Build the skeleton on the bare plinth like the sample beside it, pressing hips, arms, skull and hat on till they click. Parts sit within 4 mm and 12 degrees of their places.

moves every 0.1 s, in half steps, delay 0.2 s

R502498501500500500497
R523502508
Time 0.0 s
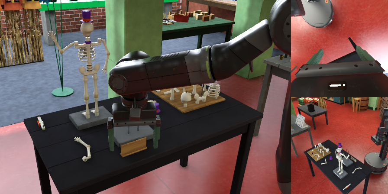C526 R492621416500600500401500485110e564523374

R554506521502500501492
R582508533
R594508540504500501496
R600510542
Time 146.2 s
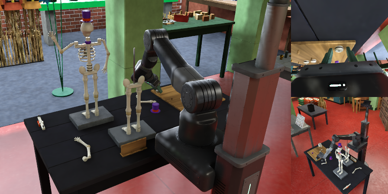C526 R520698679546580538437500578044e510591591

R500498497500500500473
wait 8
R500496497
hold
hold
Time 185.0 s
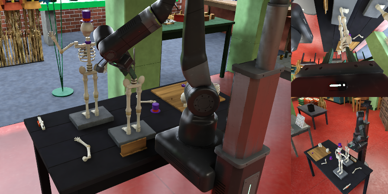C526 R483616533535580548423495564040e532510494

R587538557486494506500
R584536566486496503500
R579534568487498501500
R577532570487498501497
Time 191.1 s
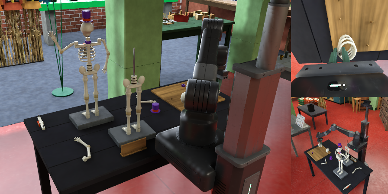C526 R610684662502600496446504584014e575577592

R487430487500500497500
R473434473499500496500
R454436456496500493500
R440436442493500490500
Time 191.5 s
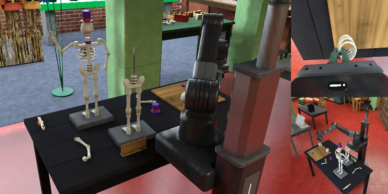C526 R608674660503600496446505584014e573570590

R433438435492500489500
R430438434492500489500
R431440436493500490500
R430438437494500491500
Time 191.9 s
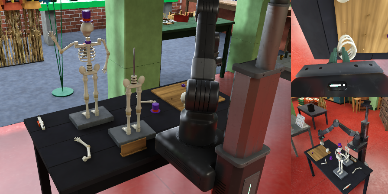C526 R595661648510599492446512584014e564554581

R431438439499500493500
R431436442501498493500
R430436443503498494500
R428436444506498494500
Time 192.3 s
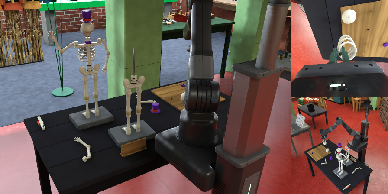C526 R580648636517598490447518583014e554539570

R430434446509496497500
R431432447511494497500
R430432449513494499500
R428434450516494499500
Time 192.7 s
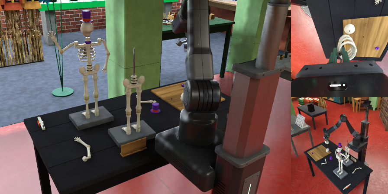C526 R565634624520598495446515583014e546526553

R428434450514496500500
R430434449513496501500
R430434446510496501500
R430436443510498501500
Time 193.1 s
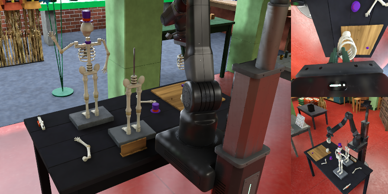C526 R550620614521597507443507582014e542516533

R430438440507500504500
R431440439504500504500
R433440437500500506500
R430442435499502507500
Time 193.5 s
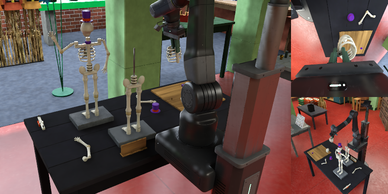C526 R536608603520597513441501581014e542511515

R430444432497504508500
R431446430494504508500
R433446429493506510500
R433446429493506510500
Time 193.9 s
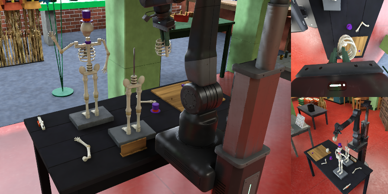C526 R520594587515598513443498582014e547509501

R431446427493506510500
R431446427491506511500
R431444427490504510500
R433444429491504508500
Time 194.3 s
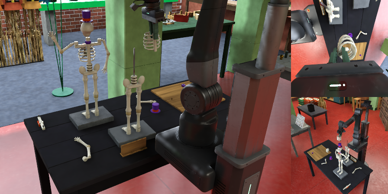C526 R505583572509599508446498584014e552509494

R433448432493506510500
R437454436493506510500
R451474450493504507500
R466494466
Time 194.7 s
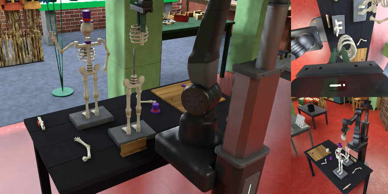C526 R491572557503600503450499586014e556509491

R482502484497502503500
hold
hold
R500498500
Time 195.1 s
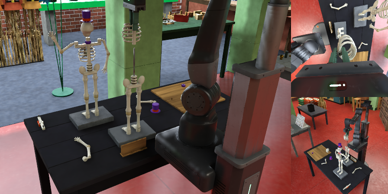C526 R485570550500600500451500587014e556509492

R500500500
R501508499500498500500
R503516500
R503516500
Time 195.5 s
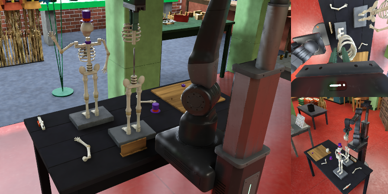C526 R485570551500600500451500587014e556509492

R503516500
R501516499
R500514500
R500510500
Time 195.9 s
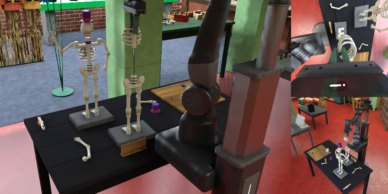C526 R486574550500600500451500587014e556509491

hold
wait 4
R501500501
hold
hold
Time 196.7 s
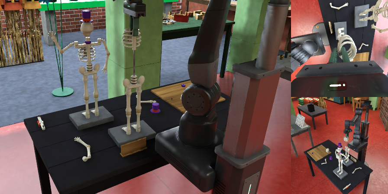C526 R485576550500600500451500587014e556509492

hold
R501528501
R501558501
R500576500
R500578500
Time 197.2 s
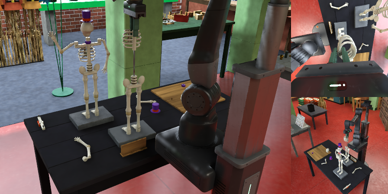C526 R486578551500600500451500587014e556509492

R500580500
R501576501
R501564501
R500548500
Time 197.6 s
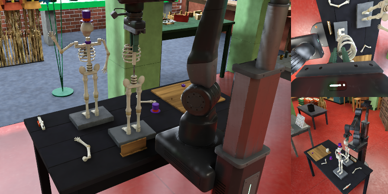C526 R486595550500600500451500587014e553509493

R500526500
hold
hold
hold
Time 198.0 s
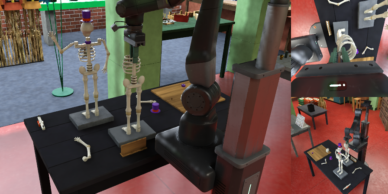C526 R486605550500600500451500587014e549509495

R501500501500500500517
hold
hold
hold
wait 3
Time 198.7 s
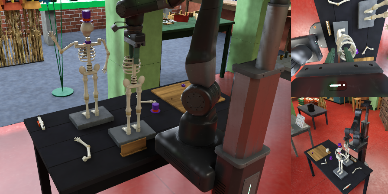C526 R486606551500600500451500587031e549509496

hold
R501468499
R496440496499498501500
R477442480496490507500
R455466463494480514500
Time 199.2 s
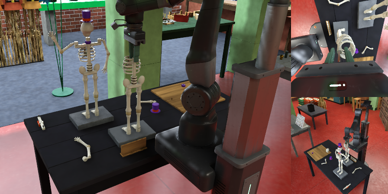C526 R486603551500600500451500587031e550509495

R437494456497474520500
R425516459501474521500
R417538470511476520500
R414554484521478519503
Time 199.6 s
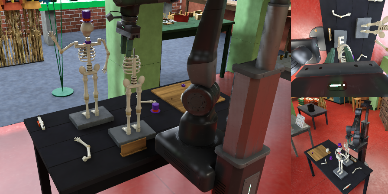C526 R475596543489599497438496579031e553509493

R417562495527480516500
R419566504531482512500
R419568509532484510500
R418570514532484507500
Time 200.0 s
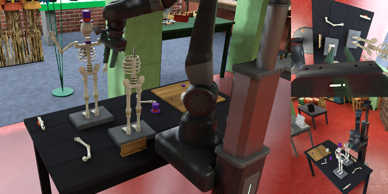C526 R457607540478597509428477566034e545509496

R421570516530480504500
R421572516527478502500
R421570519523476497500
R421570522518474493500
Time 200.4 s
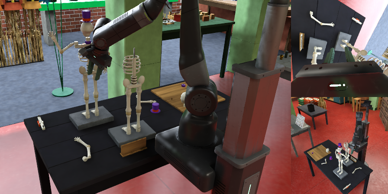C526 R440622543472592527421462549034e526512499

R422570526516474490500
R423572528513472490500
R425570529510470487500
R426568531507468484500
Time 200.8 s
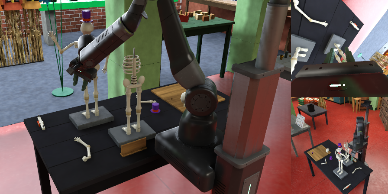C526 R422637547472590534412462528034e504520502

R426566531504468482500
R428566529503468483500
R428566529503466483500
R431566529503466483500
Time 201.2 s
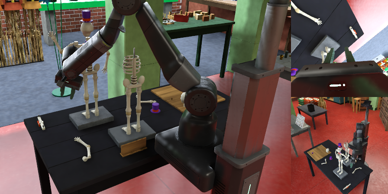C526 R408650553475591532405471508034e484533508

R429566528502468484500
R429564528502468484500
R428564529502466484500
R429564528502466484500
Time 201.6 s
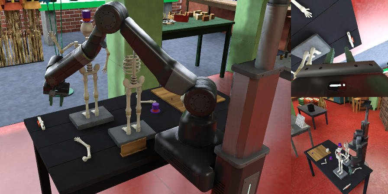C526 R390667560480594527403485481034e468551513

R431562526501466487500
R435556525500468489500
R448544521500476492500
R462532515500482494500
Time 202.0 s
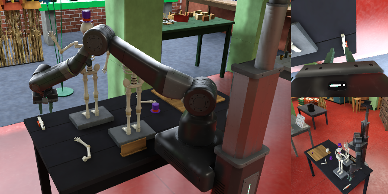C526 R374681566485596524410496457034e455573518

R482514507500490497500
R496504501
hold
hold
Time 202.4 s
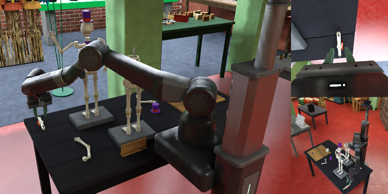C526 R367687568487597522415500447034e450589520

hold
hold
R504496499
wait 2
R503496500
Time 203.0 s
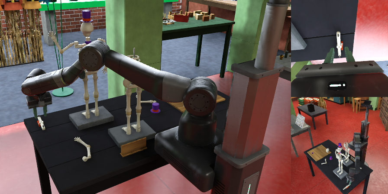C526 R367687568487597522415500447034e450589520

hold
R503500500
R503520497500502500500
R504540496500506500500
R504550496500506500500
R504546499500504500500
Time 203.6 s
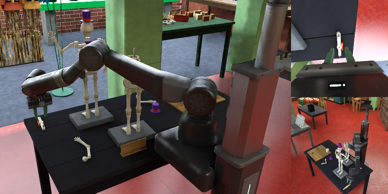C526 R368689568487597522415500448034e450590520

R504542499
R504532499
R503518500
hold
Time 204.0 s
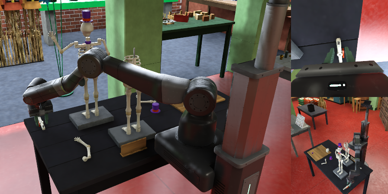C526 R368699568488597522413500451034e448597520

hold
R504496499500502500466
hold
R501498499
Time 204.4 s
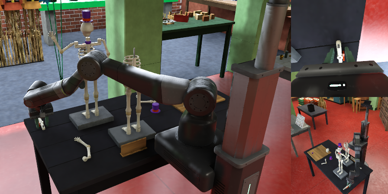C526 R368702568488597522413500451034e448599520

hold
hold
hold
hold
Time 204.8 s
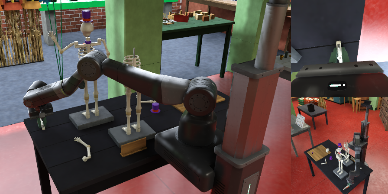C526 R368702568488597522413500451013e448599520

hold
R507470496
R514444492500504500500
R530426479500514500500
R548428466501522499500
R558422459503528497500
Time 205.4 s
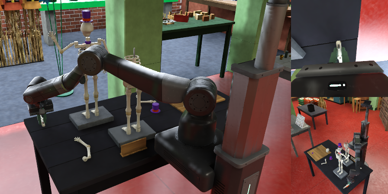C526 R370694566488597523411500454012e449593520

R563422455501530496500
R565420452501530496500
R565420452503532497500
R565420452504532499500
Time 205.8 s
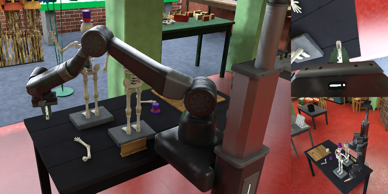C526 R380681559494597525405502470012e454573514

R565422452504532499500
R564422454504532496500
R564422454504530496500
R565420452506530497500
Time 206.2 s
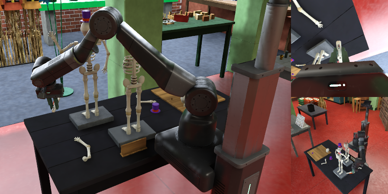C526 R395662547502596529400503496012e464554507

R567420454507530499500
R565420452507532499500
R564420454507532499500
R564420454508530500500
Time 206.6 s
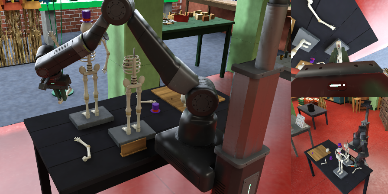C526 R409646538510594532402504518012e475540500

R565420455508530500500
R567420459508528500500
R568418466507528499500
R571418478507526499500
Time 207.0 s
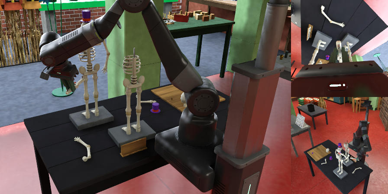C526 R421631529516593534407503537012e489529494

R574418489506524500500
R574418503504522501500
R575420516503520503500
R573424532501516501500
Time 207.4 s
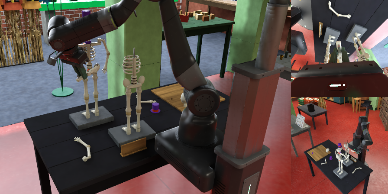C526 R438612524523591535417499556012e504519492

R572428544500512500500
R568434554497508500500
R566438558496508501500
R569442561496510504500
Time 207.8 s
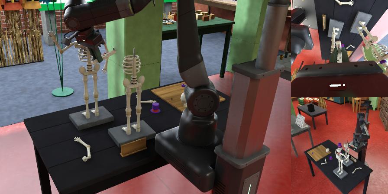C526 R453596531525591533424498564012e521513495

R570444560494514506500
R570452549493520507500
R568464537491526508500
R555482519491530508500
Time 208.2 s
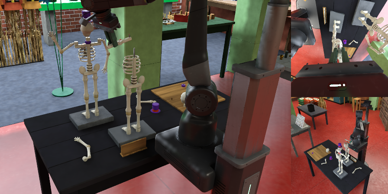C526 R467584544524593526430498571012e535510497

R542500503493530507500
R527516496494524506500
R517522497496516504500
R507516499
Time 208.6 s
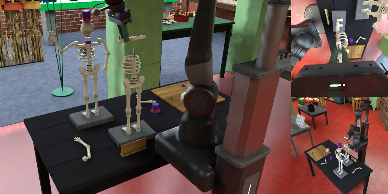C526 R477581547523596516444499583012e544509496

R503506500500502500500
hold
hold
hold
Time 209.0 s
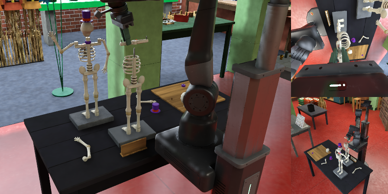C526 R479584547522597513451500587012e545509496

hold
R500500500
hold
R500500500
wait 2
R501510501
R501520501499500499500
R501524499
R501522499
R503528500
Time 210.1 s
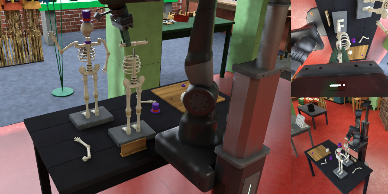C526 R479586547523597513451500587012e544509497

R501536501
R500542500
R500542500
R501528501
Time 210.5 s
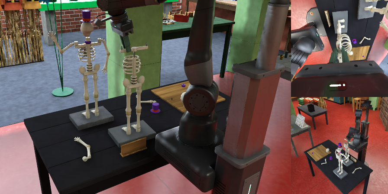C526 R479592547523596512451501587012e542509497

hold
hold
hold
R500498500500500500514
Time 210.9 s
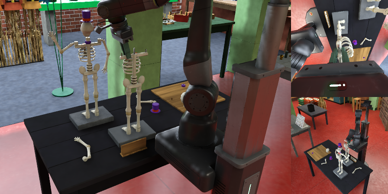C526 R479599547523597512451501587012e540509498

hold
hold
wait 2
R501500501
hold
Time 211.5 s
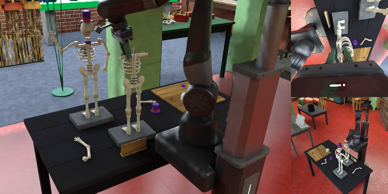C526 R479599547523597512451501587026e540509498

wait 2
R496476496
R489454500500498500500
R480456523499492499500
R473474552499486496500
